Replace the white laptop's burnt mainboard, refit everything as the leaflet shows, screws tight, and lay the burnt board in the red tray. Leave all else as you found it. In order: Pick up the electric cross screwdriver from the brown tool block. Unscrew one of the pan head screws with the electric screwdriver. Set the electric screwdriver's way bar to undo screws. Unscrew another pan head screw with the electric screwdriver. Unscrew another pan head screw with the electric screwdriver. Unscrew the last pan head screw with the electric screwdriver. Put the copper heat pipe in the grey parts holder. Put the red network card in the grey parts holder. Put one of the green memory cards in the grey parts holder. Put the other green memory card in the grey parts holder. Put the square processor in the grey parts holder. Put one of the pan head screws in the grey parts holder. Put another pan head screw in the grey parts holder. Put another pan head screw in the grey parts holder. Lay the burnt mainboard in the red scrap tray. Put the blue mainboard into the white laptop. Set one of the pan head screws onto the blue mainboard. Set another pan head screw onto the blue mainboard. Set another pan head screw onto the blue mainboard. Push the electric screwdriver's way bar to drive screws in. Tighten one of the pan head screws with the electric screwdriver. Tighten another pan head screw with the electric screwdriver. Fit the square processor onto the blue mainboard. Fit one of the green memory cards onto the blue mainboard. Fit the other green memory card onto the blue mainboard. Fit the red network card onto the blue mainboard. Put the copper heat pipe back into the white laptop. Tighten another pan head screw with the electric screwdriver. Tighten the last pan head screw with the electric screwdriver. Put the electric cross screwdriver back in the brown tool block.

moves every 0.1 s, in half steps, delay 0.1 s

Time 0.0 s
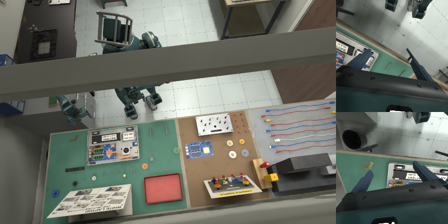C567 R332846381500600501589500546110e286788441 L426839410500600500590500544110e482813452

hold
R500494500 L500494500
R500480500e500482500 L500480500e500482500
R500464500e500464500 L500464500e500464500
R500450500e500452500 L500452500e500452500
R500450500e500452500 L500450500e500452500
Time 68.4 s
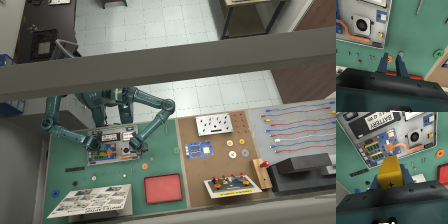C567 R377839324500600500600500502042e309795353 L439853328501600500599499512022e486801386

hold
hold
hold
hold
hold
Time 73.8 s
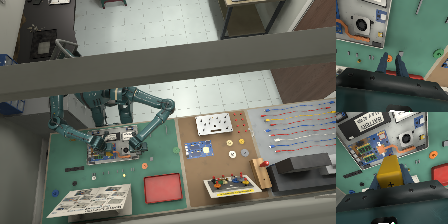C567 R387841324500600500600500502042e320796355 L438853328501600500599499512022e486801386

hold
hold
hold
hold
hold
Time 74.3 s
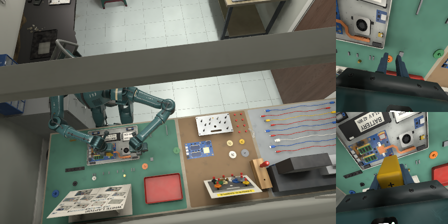C567 R387841324500600500600500502042e320796355 L438853328501600500599499512022e486801386

hold
hold
hold
hold
hold
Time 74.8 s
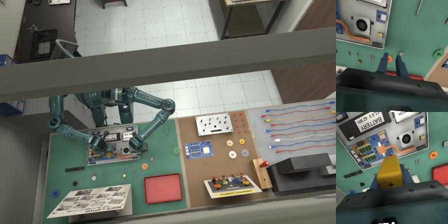C567 R387841324500600499600500502042e320796355 L438853328501600500599499512022e486801386

R500518500
R500516500
hold
hold
hold
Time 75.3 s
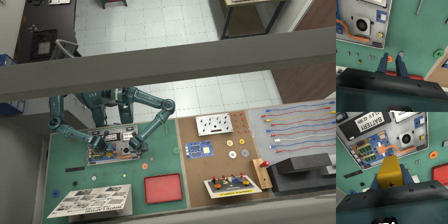C567 R387840324500600499600500502042e320796355 L439853328501600500599499512022e486801386

hold
hold
hold
hold
hold
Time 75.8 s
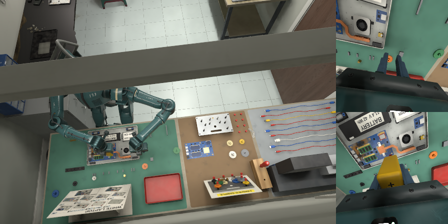C567 R387840324500600499600500502042e320796355 L439853328501600500599499512022e486801386

hold
hold
hold
hold
hold
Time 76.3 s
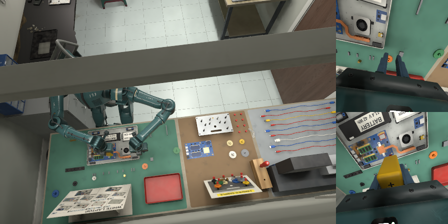C567 R387840324500600499600500502042e320796355 L439853328501600500599499512022e486801386

hold
hold
hold
hold
hold
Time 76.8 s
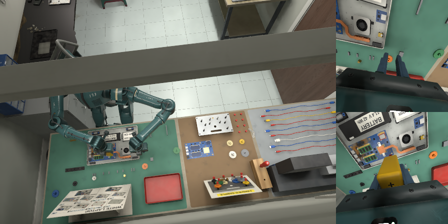C567 R387840324500600499600500502042e320796355 L439853328501600500599499512022e486801386

hold
hold
hold
hold
hold
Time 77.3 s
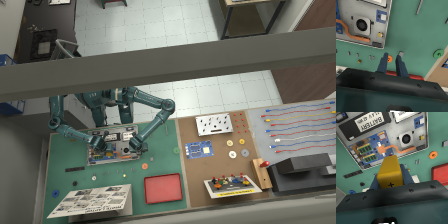C567 R387840324500600499600500502042e320796355 L439853328501600500599499512022e486801386

hold
hold
hold
hold
hold
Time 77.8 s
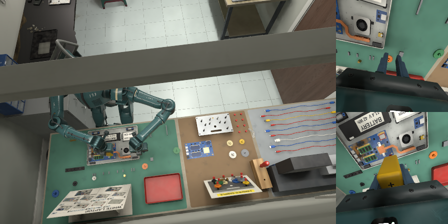C567 R387840324500600499600500502042e320796355 L439853328501600500599499512022e486801386

hold
hold
hold
hold
hold
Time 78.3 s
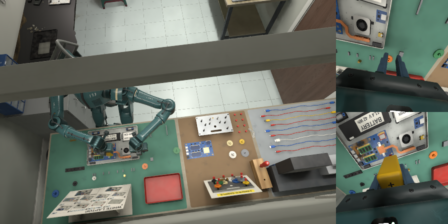C567 R387840324500600499600500502042e320796355 L439853328501600500599499512022e486801386

hold
hold
hold
hold
R500508500 L501502498500494500500
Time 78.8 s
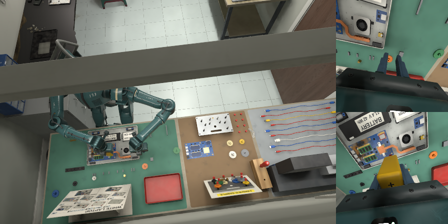C567 R387840324500600499600500502042e320796355 L439853328501600500599499512022e486801386

R497496501 L501502498500484500500
R488472504500500500500 L501500498500474500500
R469448510497502501500 L500498500499466502500
R438444520492504502500e429460490 L499498502499462502500
R415458529487506501500e398458490 L499500502500462500500
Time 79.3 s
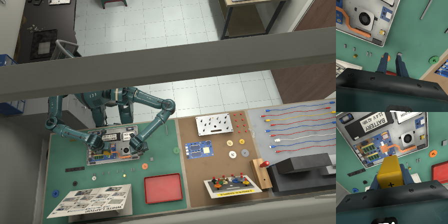C567 R383834325500600498600500501042e316794354 L439853328500600500595500532022e486801386

R400466533486508503500e386466497 L500502500500462500500
R397468533486508503500e390476504 L497502501500462500500
R397468533486508503500e393474514 L492504502500460500500
R397468533486508503500e395458525 L479506502500462500500
R397468533486508503500e400458533 L458510505500462500500
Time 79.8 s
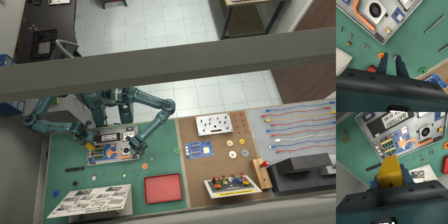C567 R357825333498599484600501495042e289785354 L437854328500600500578500563022e486801386

R397466533486508503500e401468538 L441514508500462500500
R397466533486508503500e404480543 L431516508500462500500
R398466532486508503500e407482550 L429518507500462500500e479506454
R397466533484510501500e406468566 L429518507500460500500e476504450
R397466533484510501500e411468577 L429516507499460502500
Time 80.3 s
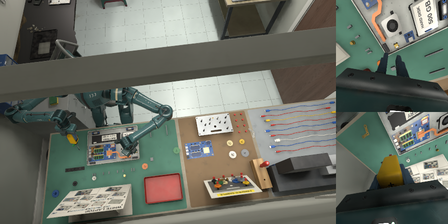C567 R331817341494596471599502488042e263778365 L422858330500600500552499585022e482803377

R397466533486508503500e413484581 L428516509499462502500
R400466533486508503500 L431518508500462500500
R398466532483508503500 L431518508500460500500
R398464532483508503500 L431518508500460500500
R398464532486508503500 L431516508499462502500
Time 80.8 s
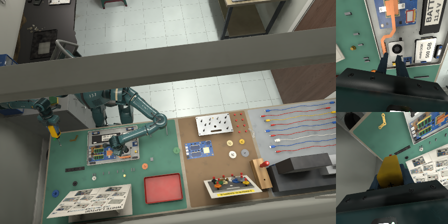C567 R304809350490590458598501480042e240776386 L404862332500600500519500598022e473806364

R398466532486508503500 L432518507499462502500
R398466532483508503500 L437524507501464503500
R402466530483508503500 L445532506500470500500
R420470525488508504500 L465540505500480500500
R441478518492506502500 L483542503
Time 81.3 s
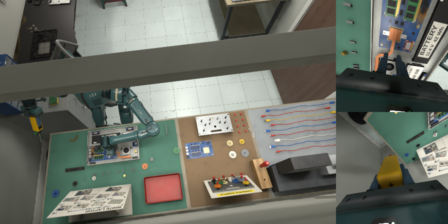C567 R278800358485584447596500473042e225784413 L388868334500600500489500599022e462811353

R472488510 L497528501
R491494503
hold
hold
L500500500
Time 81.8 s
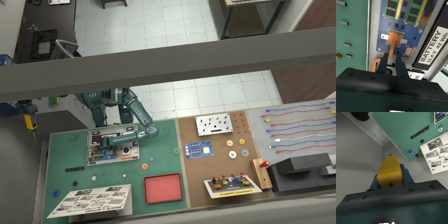C567 R273798360484582445596500471042e223788422 L387873334500600500487500599022e460814353

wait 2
L498506499
R500498500499500502500 L498512496e495500497
L498518496e495500497
L498522496
L498520499
L500514500
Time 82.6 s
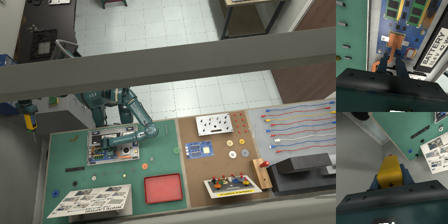C567 R273798360483582445596500471042e223788422 L386876333500600500487500599022e459815352

hold
hold
L500500500500500500478
hold
hold
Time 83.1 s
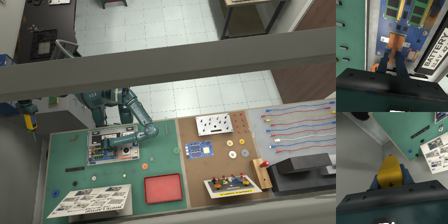C567 R273798360483582445596500471042e223788422 L386878333500600500487500599018e459816352

hold
hold
L500498500
L500496500
L500492500
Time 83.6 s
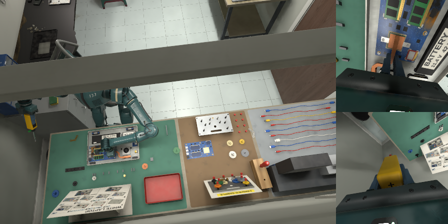C567 R273798360483582445596500471042e223788422 L386878333500600500487500599009e459816352

L500490500
L500490500
hold
L500496500
hold
